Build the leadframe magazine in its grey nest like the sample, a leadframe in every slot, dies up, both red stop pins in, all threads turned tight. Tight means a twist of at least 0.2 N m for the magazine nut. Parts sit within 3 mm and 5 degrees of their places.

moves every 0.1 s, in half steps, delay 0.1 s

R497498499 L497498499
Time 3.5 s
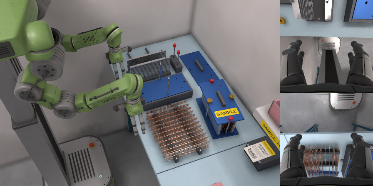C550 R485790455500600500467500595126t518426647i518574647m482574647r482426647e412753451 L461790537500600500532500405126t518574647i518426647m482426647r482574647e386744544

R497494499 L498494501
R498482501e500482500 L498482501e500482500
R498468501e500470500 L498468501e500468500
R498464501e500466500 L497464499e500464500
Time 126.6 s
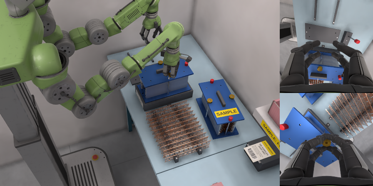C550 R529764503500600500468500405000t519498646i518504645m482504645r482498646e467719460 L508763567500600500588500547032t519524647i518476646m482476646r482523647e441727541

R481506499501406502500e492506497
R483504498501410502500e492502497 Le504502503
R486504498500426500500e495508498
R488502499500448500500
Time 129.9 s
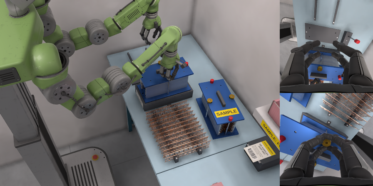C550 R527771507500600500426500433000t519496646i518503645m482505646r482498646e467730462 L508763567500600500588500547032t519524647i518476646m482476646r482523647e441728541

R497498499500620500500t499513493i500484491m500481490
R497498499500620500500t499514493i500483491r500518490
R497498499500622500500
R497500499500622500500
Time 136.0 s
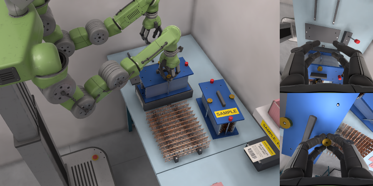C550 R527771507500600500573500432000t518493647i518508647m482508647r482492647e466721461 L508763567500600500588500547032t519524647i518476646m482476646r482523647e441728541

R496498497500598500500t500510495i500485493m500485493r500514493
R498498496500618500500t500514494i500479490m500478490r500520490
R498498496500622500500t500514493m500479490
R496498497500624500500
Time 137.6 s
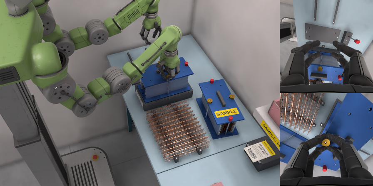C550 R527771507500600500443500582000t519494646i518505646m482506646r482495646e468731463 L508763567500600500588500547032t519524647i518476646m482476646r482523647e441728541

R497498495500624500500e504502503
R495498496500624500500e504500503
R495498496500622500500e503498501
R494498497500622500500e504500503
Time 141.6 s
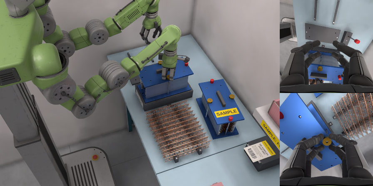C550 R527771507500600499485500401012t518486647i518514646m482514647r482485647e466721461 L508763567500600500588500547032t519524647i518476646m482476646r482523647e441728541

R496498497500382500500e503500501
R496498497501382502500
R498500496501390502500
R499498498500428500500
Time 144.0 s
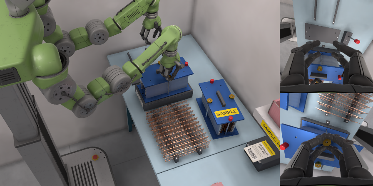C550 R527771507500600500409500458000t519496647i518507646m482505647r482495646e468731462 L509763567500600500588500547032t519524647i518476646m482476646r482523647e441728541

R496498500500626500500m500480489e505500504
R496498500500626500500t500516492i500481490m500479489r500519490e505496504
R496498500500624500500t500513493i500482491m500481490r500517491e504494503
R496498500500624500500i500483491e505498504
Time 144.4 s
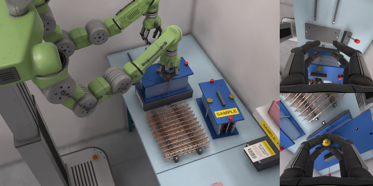C550 R527771507500600500406500534000t519496647i518506646m482505647r482495646e468731463 L509763567500600500588500547032t519524647i518476646m482476646r482523647e441728541

R497498499500626500500m500484491r500515492e505500504
R497498499500626500500m500483491e505500504
R496496500500624500500i500482490m500482490r500516491e504498503
R496496500500624500500e504498503
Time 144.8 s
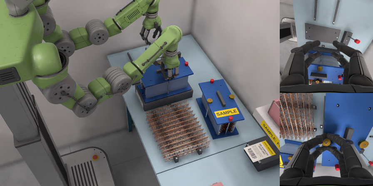C550 R527771507500600500468500595000t519496647i518506646m482503646r482497645e468731463 L508763567500600500588500547032t519524647i518476646m482476646r482523647e441728541

R496498500499626498500t499516492i500481490r500517491e504500503
R495498498499626498500e504500503
R495496498500626500500e503500501
R495496498502624499500e504500503
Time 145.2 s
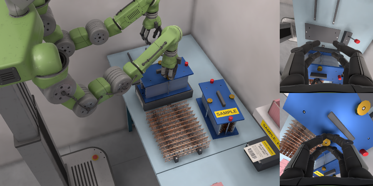C550 R527771507500600499554501584000t519496647i518506646m482504646r482497645e468731463 L509763567500600500588500547032t519524647i518476646m482476646r482523647e441728541

R496498500501624497500m500481489
R496498500499626498500t500515492
R496496500500618500500
R496496500500576500500t500512493i500482491m500481490r500515492
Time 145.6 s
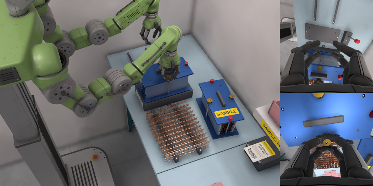C550 R527771507500600500599500511000t518496647i518507646m482505647r482497645e468733463 L508763567500600500588500547032t519524647i518476646m482476646r482523647e441728541

Rt500515492i500481490m500479489r500516491
Rt500513493i500482491m500480489r500515492
Ri500481490m500479488
Rt500515493m500479489
R498498501502494499500t500509495i500487493m500486492r500509495
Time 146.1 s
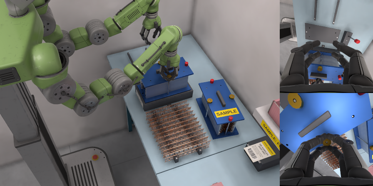C550 R527771507500600500597500477000t519496647i518507646m482506647r482498645e469735463 L508763567500600500588500547032t519524647i518476646m482476646r482523647e441728541

R498498501502480499500t500498498i500498498m500498497r500497499
R497498499500444500500t500491500i500506501m500507500r500489502
R498498501500406500500t500491500i500507500m500509500r500488502
R498496501500384500500i500507501m500511502r500488503
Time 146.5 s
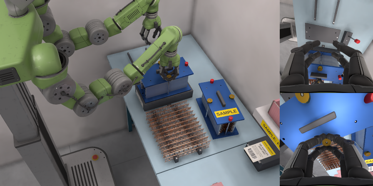C550 R527771507500600500600500503002t519491646i518509646m482507646r482493645e469734463 L508763567500600500588500547032t519524647i518476646m482476646r482523647e441728541

R497498499500380500500m500508501r500494501
R496498497500382500500m500504500r500498500
R496498497500384500500m500499500r500501500
R498498496500382500500m500498500
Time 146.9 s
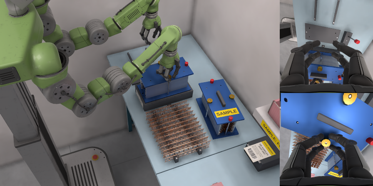C550 R527771507500600500555500583012t519486646i518514646m482516647r482485647e467730462 L508763567500600500588500547032t519524647i518476646m482476646r482523647e441728541

R499498498500382500500
R499498498500384500500
R498498496500384500500
R496500497500382500500
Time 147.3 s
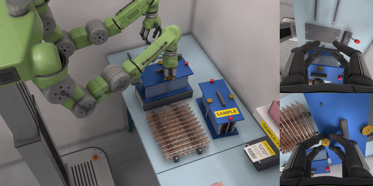C550 R527771507500600500475500597012t519486646i518514646m482514647r482486647e467726462 L508763567500600500588500547032t519524647i518476646m482476646r482523647e441728541

R496500497500382500500
R496498497500384500500
R499498498500384500500
R499498498502384499500
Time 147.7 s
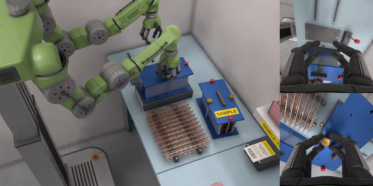C550 R527771507500600500411500546012t519486646i518514646m482514647r482486647e466722461 L508763567500600500588500547032t519524647i518476646m482476646r482523647e441728541

R499498498502384499500e503494501
R496498497500382500500e504504503
R496498497500382500500e505504504
R497498499500382500500
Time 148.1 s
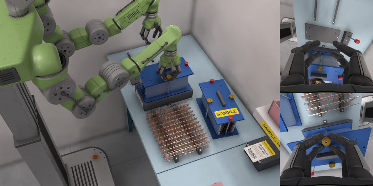C550 R527771507500600500403500475012t519486646i518514646m482514647r482486647e466721461 L508763567500600500588500547032t519524647i518476646m482476646r482523647e441728541

R498498496500382500500
R498498496500382500500
R498498496502384499500
R497498499502384499500
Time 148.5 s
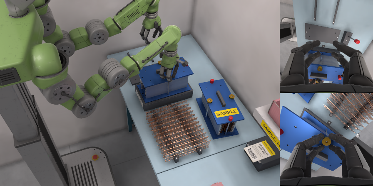C550 R527771507499600500455500411012t519486646i518514646m482514647r482486647e466718461 L508763567500600500588500547032t519524647i518476646m482476646r482523647e441728541

R497498499500382500500
R497498499500382500500
R498498496500384500500
R498500496500382500500
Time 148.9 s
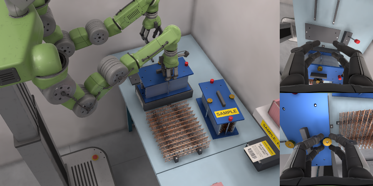C550 R527771507500600500536500407012t519486646i518514646m482514647r482486647e465715461 L508763567500600500588500547032t519524647i518476646m482476646r482523647e441728541

R498500496502390499500
R496498497502430499500
R496498497500472500500
hold
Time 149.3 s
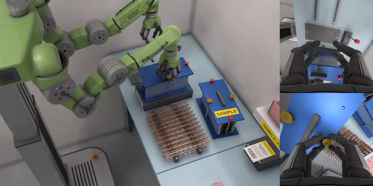C550 R527771507500600500584500445012t519486646i518514646m482514647r482486647e465715460 L508763567500600500588500547032t519524647i518476646m482476646r482523647e441728541

hold
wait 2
R499498498500504500500t500505500i500495500m500495500r500505500e505506502
R499498498500508500500e506514503 Le504498503
R498498496500510500500i500495500m500494500r500505500
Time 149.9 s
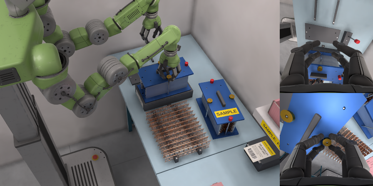C550 R527771507500600500584500445011t519487646i518514647m482514647r482487647e465715461 L508763567500600500588500547032t519524647i518476646m482476646r482523647e441728541

R496498497500510500500t500505500i500495500m500500499r500506500
R497498499500514500500t500504500i500495500r500505500
R497500499500524500500t500504500i500495500r500505500
R497498499500560500500t500502498i500495497m500492497r500505497
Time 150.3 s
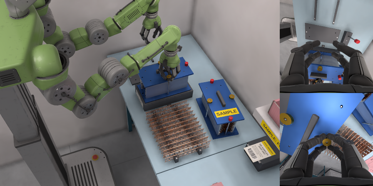C550 R527771507500600500579500439000t519493647i518508647m482511647r482493647e466717461 L508763567500600500588500547032t519524647i518476646m482476646r482523647e441728541

R498500496500598500500t500506496i500489494m500484495r500511494
R498500496500618500500t500503498i500494497m500490498r500504497
R496500497500624500500m500493499r500503499
R497498499499624498500t500508497i500489495m500487495r500510495
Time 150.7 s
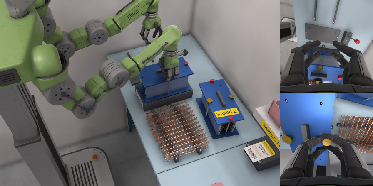C550 R527771507499600500531500405000t519494646i518506646m482508646r482496646e466721461 L508763567500600500588500547032t519524647i518476646m482476646r482523647e441728541

R497498499499624498500t500513494i500482491m500480491r500518491
R496498497500622500500t500514493i500481490m500480489r500519489
R496498497502622499500m500480490r500519490
R497498499500624500500
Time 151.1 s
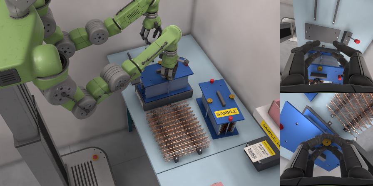C550 R527771507500600500446500416000t519494646i518505646m482506646r482495646e467726462 L509763567500600500588500547032t519524647i518476646m482476646r482523647e441728541

R496498500500624500500
R496498500500624500500
R496498500500622500500t499513494e504506503
R496498500500622500500
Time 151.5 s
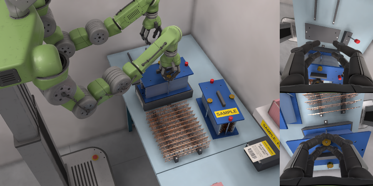C550 R527771507500600500400500500000t519494646i518505646m482506646r482495646e468731462 L509763567500600500588500547032t519524647i518476646m482476646r482523647e441728541

R496498500500624500500e505498504
R496498500500624500500e505498504
R496498500500622500500e504496503
R497498499500622500500e504498503
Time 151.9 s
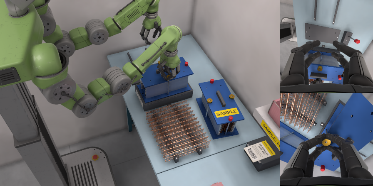C550 R527771507500600500428500570000t519494646i518505646m482506646r482495646e468731462 L509763567500600500588500547032t519524647i518476646m482476646r482523647e441727541

R497498499500624500500e504496503
R497498499500624500500e504500503
R497498499502622499500e504502503
R496498497502624499500e504500503
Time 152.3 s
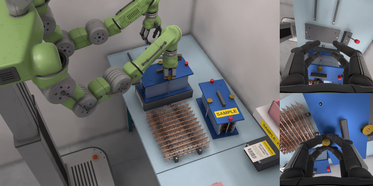C550 R527771507500600500508500600000t519494646i518505646m482506646r482495646e468731463 L508763567500600500588500547032t519524647i518476646m482476646r482523647e441728541

R495498496500624500500e504498503
R495498498500624500500e504500503
R495498498500624500500e504502503
R495498498500624500500
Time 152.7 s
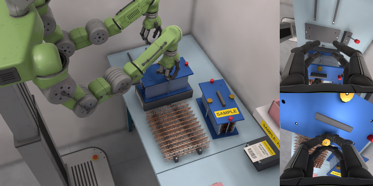C550 R528771507500600500582500557000t518495646i518505646m482506646r482496646e468731463 L509763567500600500588500547032t519524647i518476646m482476646r482523647e441728541

R495498498500616500500
R494498501502574499500
R494498501
R494498501500504500500
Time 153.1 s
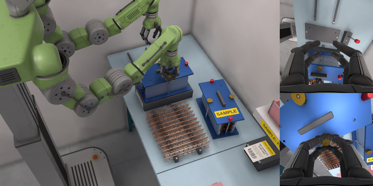C550 R528771507500600500599500485000t518495646i518505646m482506646r482496646e469734463 L509763567500600500588500547032t519524647i518476646m482476646r482523647e441728541

hold
hold
hold
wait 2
R494498501500494500500
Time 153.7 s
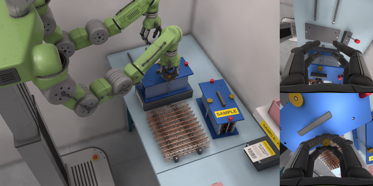C550 R528771507500600500599500483000t518495646i518505646m482506646r482496646e469734463 L509763567500600500588500547032t519524647i518476646m482476646r482523647e441728541

R494498501500480500500t500510495i500485492m500484492r500514492
R494498501501440502500t500501498i500496497m500495496r500503497
R494498501501402502500t500493500i500506500m500505500r500493500
R496498500502380499500t500492501i500508501m500508501r500491501
